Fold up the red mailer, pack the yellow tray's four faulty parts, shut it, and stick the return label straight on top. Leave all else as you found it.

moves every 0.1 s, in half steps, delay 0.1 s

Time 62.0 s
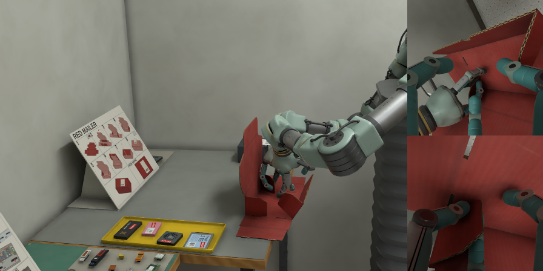C516 R550677693476597497460487409028t500484648i541523647m503501638e632631709 L562649654525580555482560422061t500538647i533481646m466481647e579599559

L460480405499500508500
L462500393499500508500
L464514389498500510500
L465522392498500510500
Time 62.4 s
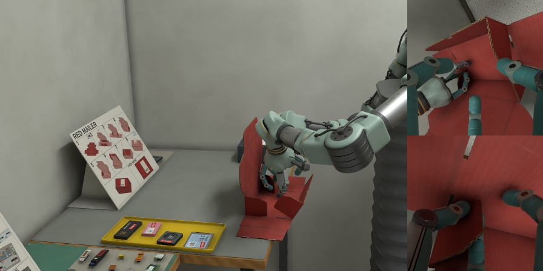C516 R550677693476597497460487409028t500484648i541523647m503501638e632631709 L555648635520581554479558421061t500538647i533481646m466481647e582595545

L468538400499502508500
L472554407500500506500
L475576420499500504500
L479590434
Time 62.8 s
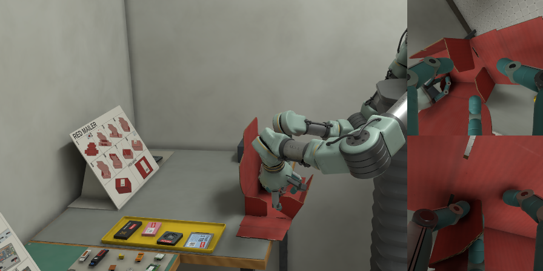C516 R550677693476597497460487409028t500484648i541523647m503501638e632631709 L549657617517582554476557421061t500538647i533481646m466481647e589596537

L483598449
L487598461
L493586478499500502500
L500570496
